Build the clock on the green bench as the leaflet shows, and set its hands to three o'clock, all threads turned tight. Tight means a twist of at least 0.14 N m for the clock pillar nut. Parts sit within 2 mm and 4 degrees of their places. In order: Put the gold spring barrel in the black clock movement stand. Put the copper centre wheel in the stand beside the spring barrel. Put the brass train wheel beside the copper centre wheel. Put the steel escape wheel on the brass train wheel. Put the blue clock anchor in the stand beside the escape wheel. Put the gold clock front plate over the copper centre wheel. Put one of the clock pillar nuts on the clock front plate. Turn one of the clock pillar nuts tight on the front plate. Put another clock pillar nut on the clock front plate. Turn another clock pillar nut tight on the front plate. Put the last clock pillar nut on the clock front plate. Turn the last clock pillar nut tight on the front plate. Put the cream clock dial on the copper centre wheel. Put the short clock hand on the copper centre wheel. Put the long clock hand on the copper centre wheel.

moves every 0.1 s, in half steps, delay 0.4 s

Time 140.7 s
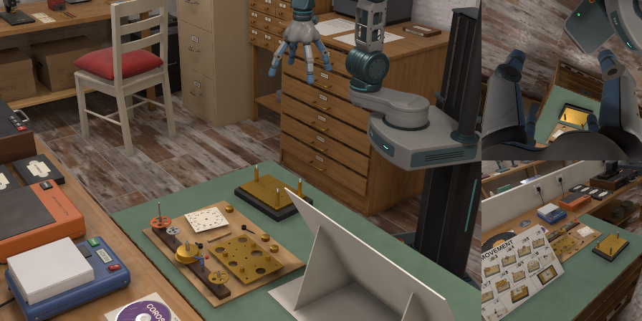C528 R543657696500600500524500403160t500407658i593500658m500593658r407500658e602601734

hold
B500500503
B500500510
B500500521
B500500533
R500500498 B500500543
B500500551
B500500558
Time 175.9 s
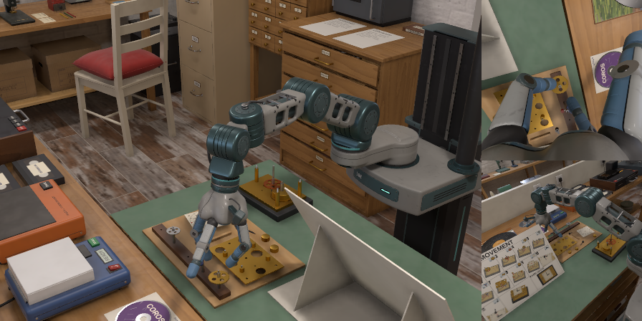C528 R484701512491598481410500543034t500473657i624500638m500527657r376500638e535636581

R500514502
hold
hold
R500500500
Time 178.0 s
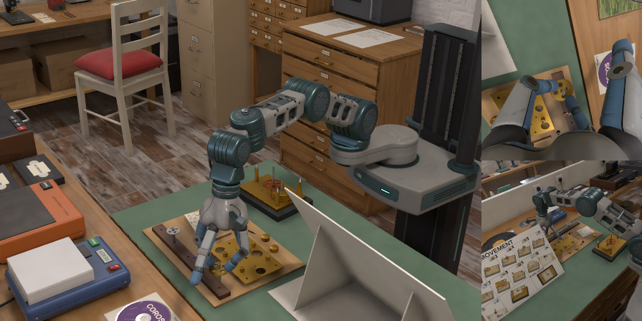C528 R484702513491598481410500543025t500479657i612500648m500522658r388500648e535635581

Ri498500501r503500501
Ri499500500r501500501
R500500504500498500500
R506496525502488500500i498500501r502500501
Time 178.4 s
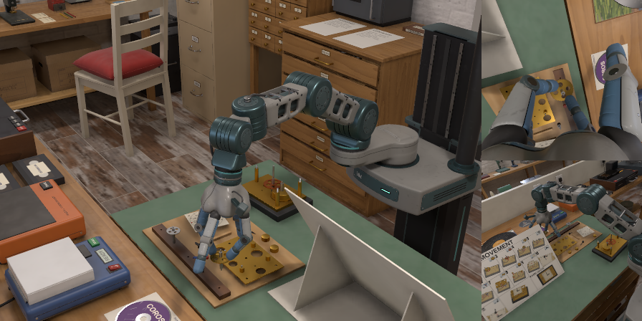C528 R485696514491598481410500543025t500479657i605500652m500522658r394500652e536632583

R513492553504476500500i495500502r498500499
R518486582504466500500
R523486599504458498500i496500502r499500499
R526486607504454498500i497500502r498500498
R528484609504452498500
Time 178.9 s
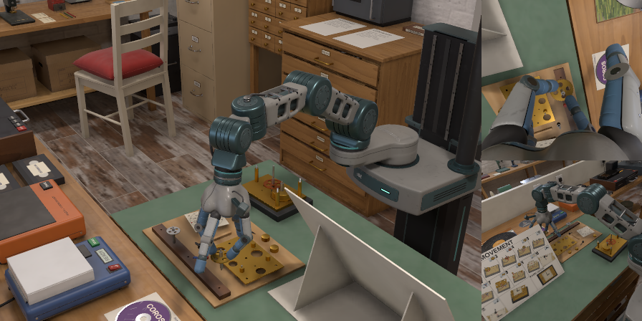C528 R486696515491598481408500540025t500479657i604500653m500522658r396500653e536631584

R528484609504452498500r502500501
R526484609504452498500i499500500r506500503e512470588
R526486609504452496500
R526484611502452496500
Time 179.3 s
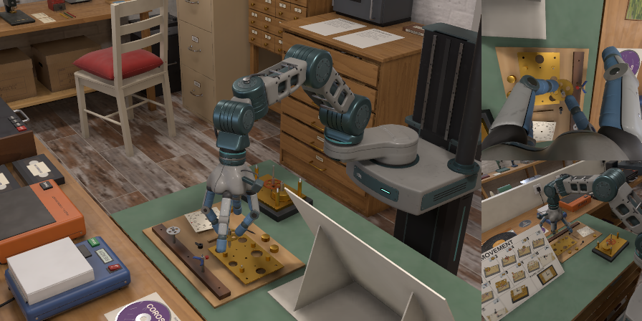C528 R490694534496598482401498513025t500479657i599500655m500522658r395500652e538619601

R526484609502452496500r505500502
R526486609500452496500
R526486609500452496500
R526486609500452498500
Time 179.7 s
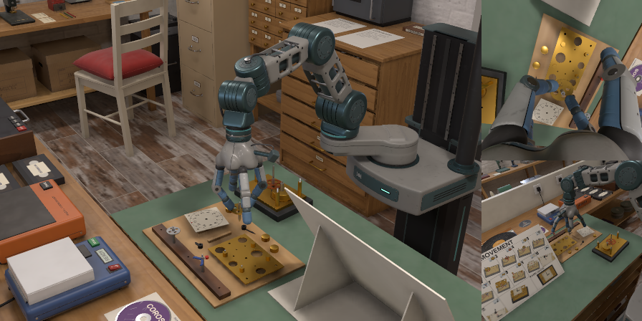C528 R496690557502599484402498478025t500479657i597500656m500522658r398500654e541612620

R526484609498452498500
R526484609498452496500
R524486605498454496500
R523488595498458496500
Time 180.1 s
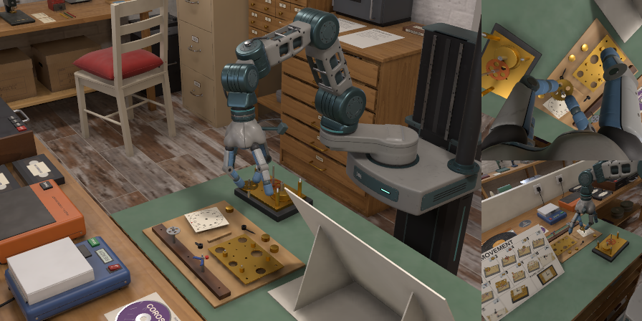C528 R502687580508599486416499446025t500479657i597500656m500522658r402500655e546607637

R517490574498466496500
R511494551498478496500
R505496527500488498500
hold
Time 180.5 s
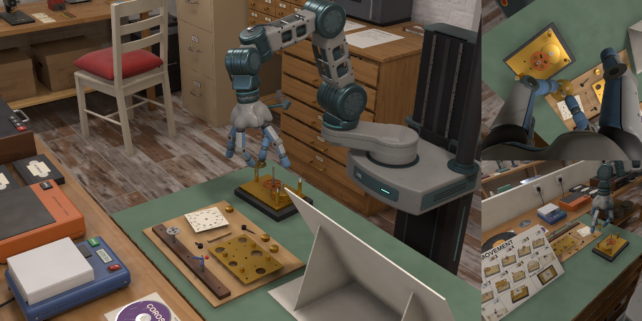C528 R507684602514598487439499421025t500479657i597500656m500522658r402500655e553604651

hold
hold
hold
R498524502
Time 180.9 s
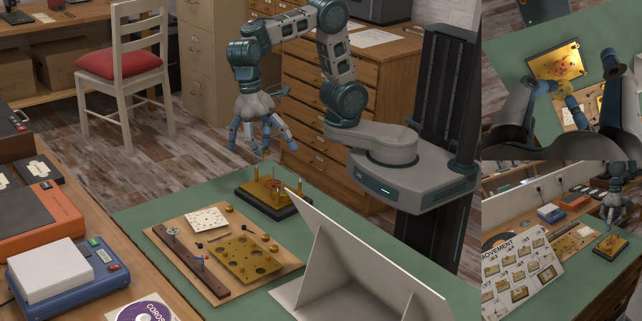C528 R510683614518598489454498411025t500479657i597500656m500522658r402500655e556603657

R496548502
R496564502
R496566500
R500560500
